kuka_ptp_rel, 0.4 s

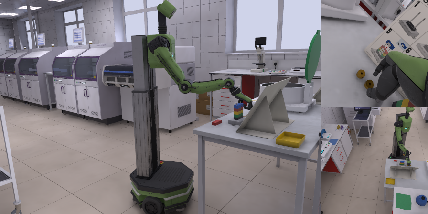R joints 30 -1 70 -64 -2, 655 -143 39, 0 0 -100, 100 3 0, 22, tips 15 21 124, 15 72 125, 6 43 70, -10 41 63. Torso joints 745. Base. Camera 729 -1861 456, -35 91 -22, 94 35 -4

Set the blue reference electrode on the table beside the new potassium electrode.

PTP_REL {A1 3.50, A2 -0.12, A3 11.79, A4 -15.06, A5 0.08}
GRIP(22.2)
SET_middle({middle_x 0.0, middle_y -0.7, middle_z 1.1})
SET_ring({ring_x 0.0, ring_y -0.1, ring_z 1.3})
